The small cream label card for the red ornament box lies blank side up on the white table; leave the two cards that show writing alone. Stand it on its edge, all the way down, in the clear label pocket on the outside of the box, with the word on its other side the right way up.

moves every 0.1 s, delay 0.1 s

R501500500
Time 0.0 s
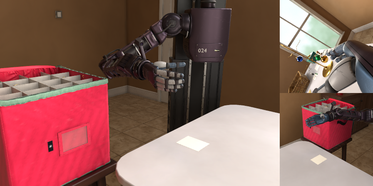C515 R527530418597492477479518404081t513490603i518589604m503590605r489590602l476588586e469543513

Rt506503501i500503499m500501500
Rt531522501i501508497m500508499r500503499
Rt549548489i503521488m500521494r499511496l498504498
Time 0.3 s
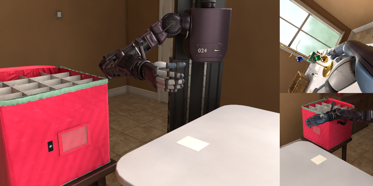C515 R527530418597492477479518404081t514490604i518590604m503590605r489590602l476588586e469544513

Rt543570472i504527481m500528489r497524487l495508494
Rt510575460i504523481m500525486r496526483l492513488
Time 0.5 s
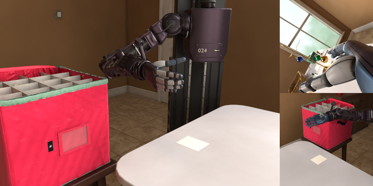C515 R527530418597492477479518404077t542508604i519597601m503599604r489594601l476588585e469544513

Rt489554469i502514486m500518486l492512488
Rt483528483i501503497m500508493l495506493
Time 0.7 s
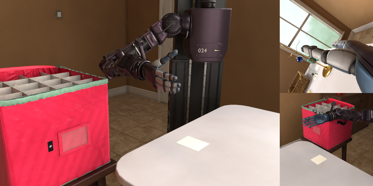C515 R527530418597492477479518404047t567557581i521615587m503618595r487612591l472594582e469544513

Rt492508495i499499501m500502499r500502498
Rt495496504i494478517m500483511r500491508l499499501
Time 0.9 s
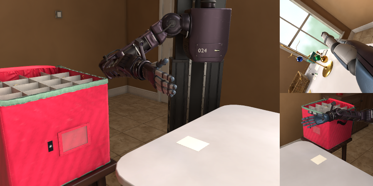C515 R527530418597492477479518404027t554582565i522619583m503626588r485619585l468599576e469544513

Rt492483510i492450524m500438513r502455517l501481510
Rt484471509i494432518m501416483r505423498l508448505
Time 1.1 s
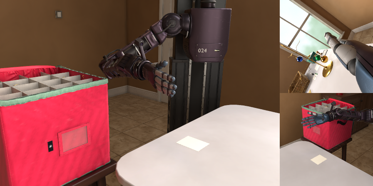C515 R527530418597492477479518404022t551584565i520614589m503622592r486618586l468598578e469544513

Rt476463501i497446506m502435465r506427465l513437480
Rt477470494m502471466r504459456l511455465
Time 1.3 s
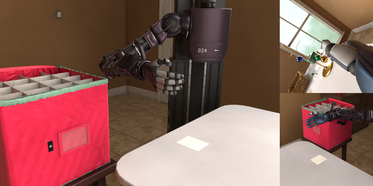C515 R527530418597492477479518404000t542570574i514574608m504566601r488575601l470577588e469543513

Rt485480495i501486497m501494485l507484470
Rt492491498m500498494l503499486
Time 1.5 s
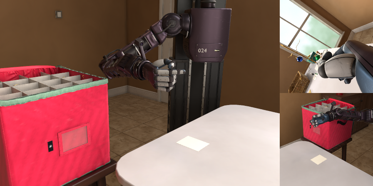C515 R527530418597492477479518404000t527548572i514547606m505539570r491534566l479533565e469543513

Rt497497499m500499495r500500497l501501494
R502499500500500499500t499498498
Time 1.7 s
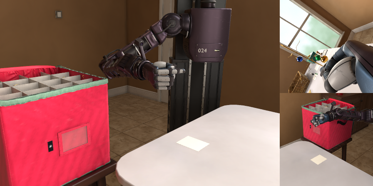C515 R527530418597492477479518404000t520540569i514543606m505537566r492534557l481532553e469543513

R502497500502500495500t499499499
R502495500505501488500t499499499r500500499
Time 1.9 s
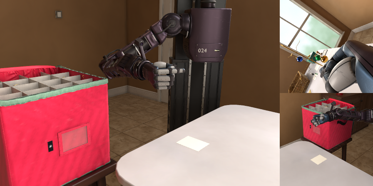C515 R527530418597492477479518404000t519538569i515542605m505537563r492534556l482533550e469544513

R502492499509501479500
R502490498513502470500t499499500
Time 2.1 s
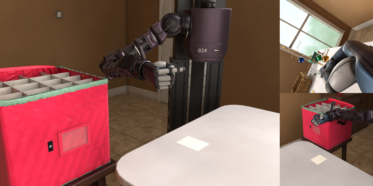C515 R527529418597488477480521404000t519538568i515541605m505537563r492534556l482533550e470544513

R500489497518501461500
R497490496521501453500
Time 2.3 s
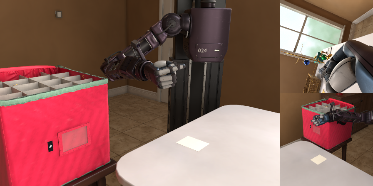C515 R527527417591469474485534407000t518537568i515541605m505537563r492534555l482533550e471546513

R493492494524500446500
R489498493527499439500
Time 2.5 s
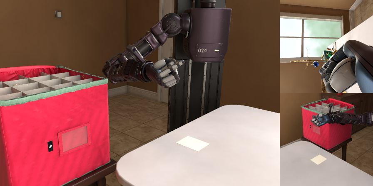C515 R526524416578447467498550413000t518537568i515541605m505537563r492534555l482533550e473549513

R485505492530498433500
R483515491532497428500
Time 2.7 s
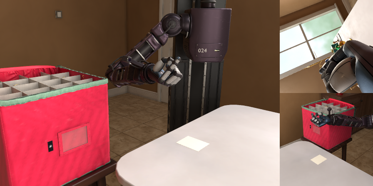C515 R523522414551426456521561423000t518537568i515541605m505537563r492534555l482533550e476553514

R483525492533495423500
R487536494532495421500e527524510
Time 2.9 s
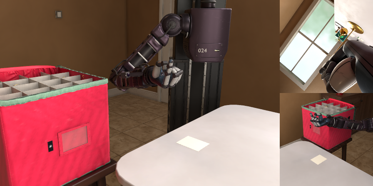C515 R518525412513422440553557437000t518537568i515541605m505537563r492534555l482533550e481558516

R493544497532495419500e527522511
R500551501531496418500e527521512
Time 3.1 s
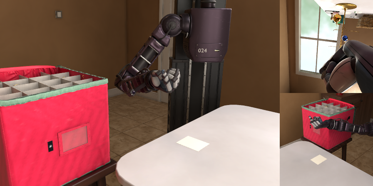C515 R514532410477440424580533450000t518537568i515541605m505537563r492534555l482533550e486563518

R508554505530497418500e527519513
R517554509529499420500e527517513
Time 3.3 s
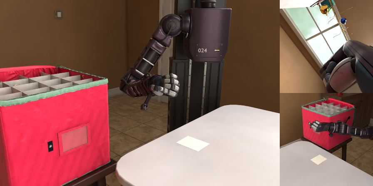C515 R512543410455477413589494456000t518537568i515541605m505537563r492534555l482533550e491567520

R524550512528500424500e527515513
R529545515526501428500e526513512
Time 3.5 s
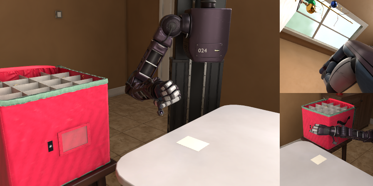C515 R515556411456520413575456451000t518537568i515541605m505537563r492534555l482533550e497570522

R531538517524503435500e523510512
R532531517522504442500e521508511
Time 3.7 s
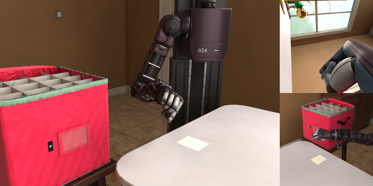C515 R521566414475554420546434441000t518537568i515541605m505537563r492534555l482533550e503573525

R530525516521504449500e519507509
R527518514518503457500e516506508
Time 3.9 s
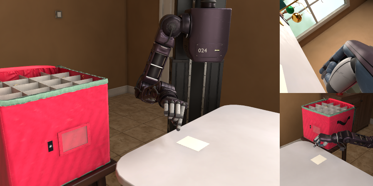C515 R528574418500572430515431429000t518537568i515541605m505537563r492534555l482533550e507575527

R523513513515503465500e512504507
R517508510511503475500e509502505
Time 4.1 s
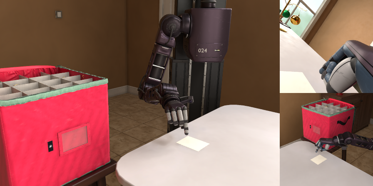C515 R533577420517576438497437422000t518537568i515541605m505537563r492534555l482533550e511576529

R512505507508502484500e506501503
R506502503504501492500
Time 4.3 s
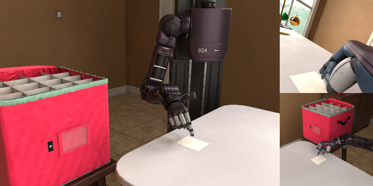C515 R539580424535576445480449416000t518537568i515541605m505537563r492534555l482533550e513577530

hold
hold
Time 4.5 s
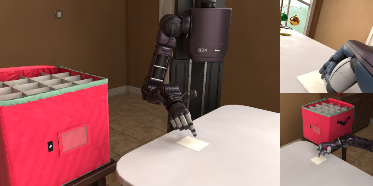C515 R540580425540575447476453415000t518537568i515541605m505537563r492534555l482533550e514577530

R501501500
R501502499
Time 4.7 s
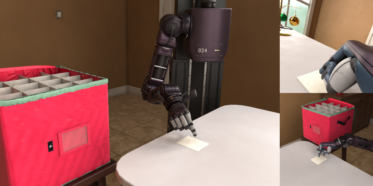C515 R540580425540575448476454415000t518537568i515541605m505537563r492534555l482533550e514577530

R500504498
R500505497
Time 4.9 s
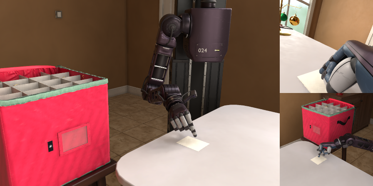C515 R540581424540575447476453415000t518537568i515541605m505537563r492534555l482533550e514577530

R500506497
R500506497
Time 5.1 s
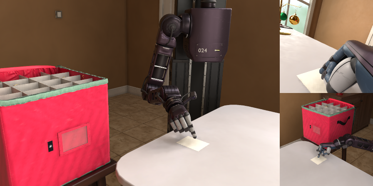C515 R540582424540575447476453415000t518537568i515541605m505537563r492534555l482533550e514577530

R500505497
R500505497
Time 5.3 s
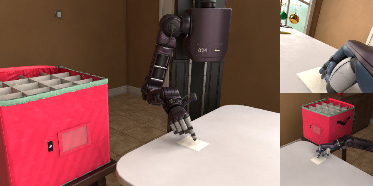C515 R540583423540575447476453415000t518537568i515541605m505537563r492534555l482533550e514577530

R500505498
R500506499
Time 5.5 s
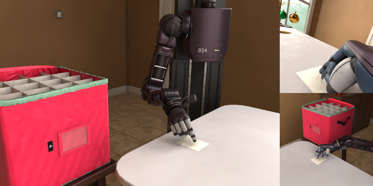C515 R540584423540575448476453415000t518537568i515541605m505537563r492534555l482533550e514577529

R501506500
R501506501
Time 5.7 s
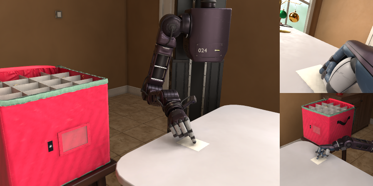C515 R540585422540575447476453415000t518537568i515541605m505537563r492534555l482533550e514577529

R501506500
R501500500
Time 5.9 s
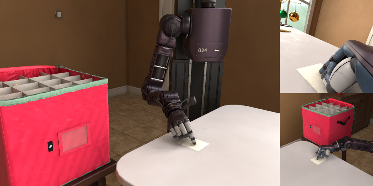C515 R540586423540575447476453415000t518537568i515541605m505537563r492534555l482533550e514577530

hold
Ri500498499
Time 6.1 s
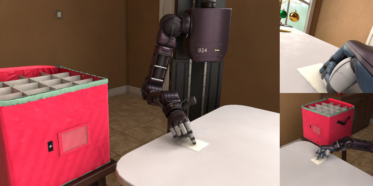C515 R540586423540575447476453415000t518537568i515541605m505537563r492534555l482533550e514577530

hold
hold
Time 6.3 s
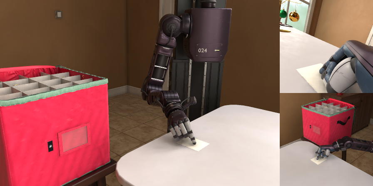C515 R540586422540575447476453415000t518537568i515541605m505537563r492534555l482533550e514577530

Ri499500500
Ri499501500
R500502500
R500504500i499500500
R497505503i499502501
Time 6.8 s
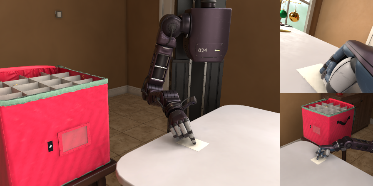C515 R540586423540575447476453415000t518537568i514541605m505537563r492534555l482533550e514577530

R493505507500499501500i500497499
R487504512
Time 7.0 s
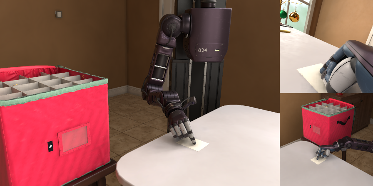C515 R540586423540574447476453415000t518537568i514543605m505537563r492534555l482533550e513577530

R481504517i501493498
R478504521i501491497
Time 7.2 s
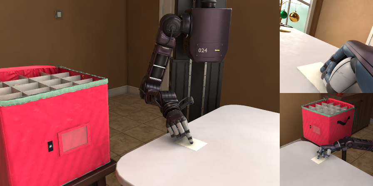C515 R537586425540574447477452415000t518537568i514545606m505537563r492534555l482533550e511576533

R476504524
R477503523i501493498
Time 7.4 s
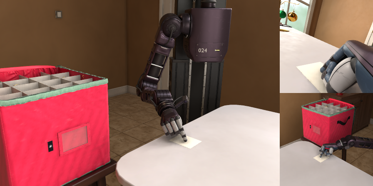C515 R533586429540574447477452415000t518537568i514545606m505537563r492534555l482533550e506574537

R478504521i501493497
R483504517i501492497
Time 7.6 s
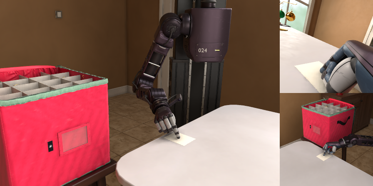C515 R529586433541574447477452415000t518537568i514543606m505537563r492534555l482533550e502572542

R487504513
R493504507
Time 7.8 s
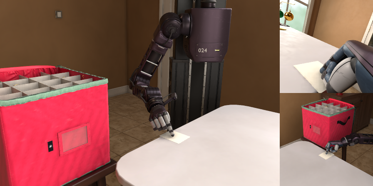C515 R524586437540574447477452416000t518537568i514542605m505537563r492534555l482533550e498569546

hold
Ri501492497
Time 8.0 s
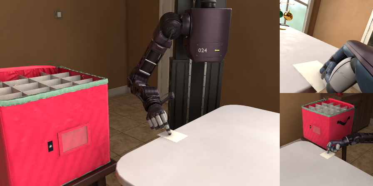C515 R523586439541574447477452415000t518537568i514541605m505537563r492534555l482533550e497568547

hold
hold
R496504504502501500500
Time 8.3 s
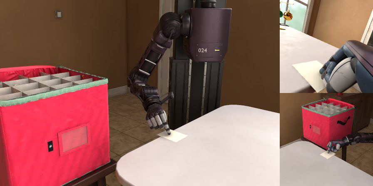C515 R523586439541574447477452415000t518537568i514540605m505537563r492534555l482533550e496568547

R493504508
R494501507502501500500
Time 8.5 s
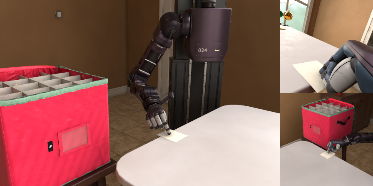C515 R522586440540574447476452415000t518537568i514540605m505537563r492534555l482533550e496568548

R497495503
R500477500
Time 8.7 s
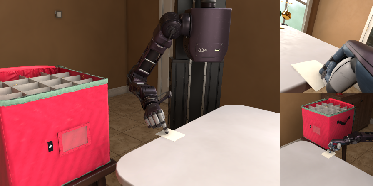C515 R521586441540575447476453415000t518537568i515539604m505537563r492534555l482533550e495567550

R501461499i500499499
R502468499i500502501
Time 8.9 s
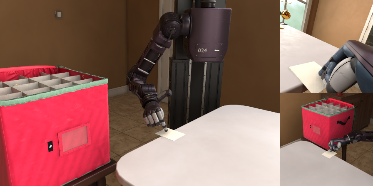C515 R520583442540575448475454415000t518537568i515535603m505537563r492534555l482533550e495566550

R501485499i499505502
Ri499505502
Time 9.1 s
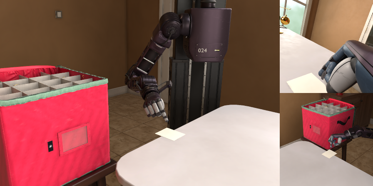C515 R520575441540575448476454415000t518537568i515535603m505537563r492534555l482533550e493566548

hold
hold
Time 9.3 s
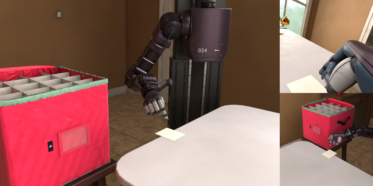C515 R520574441540575448476454415000t518537568i515538604m505537563r492534555l482533550e493566548

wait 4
Rt500501501i500504501
Rt499500512i498516504
Rt497486531i497532504
